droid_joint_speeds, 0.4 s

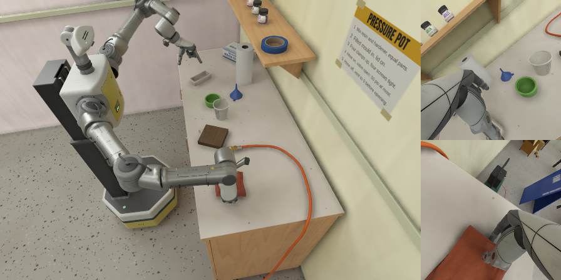R joints 62 75 -63 62 -99 86 -89, 647 -541 22, 1 42 -91, -1 -91 -42, 11, tips 15 31 134, 17 69 135, 7 47 80, -11 44 71. L joints 99 78 -72 121 -99 78 -113, 530 200 222, 0 0 -100, -100 0 0, 74, tips 9 10 133, 16 -112 134, 7 -47 80, -11 -43 71. Torso joints 685. Camera 572 -1055 984, 1 65 -76, 99 -10 -7

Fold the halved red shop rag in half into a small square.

[0.00, 0.01, 0.00, 0.00, 0.00, 0.00, -0.01, 0.86, 0.000, -0.005, 0.000, -0.002, 0.010, 0.002, 0.000, 0.000, 0.000, 0.000, 0.000, 0.000, 0.00, 0.00, 0.00, 0.00, 0.00, 0.00, 0.00, 0.29, 0.000, 0.000, 0.000, 0.000, 0.000, 0.000, 0.000, 0.000, 0.000, 0.000, 0.000, 0.000, 0.000]
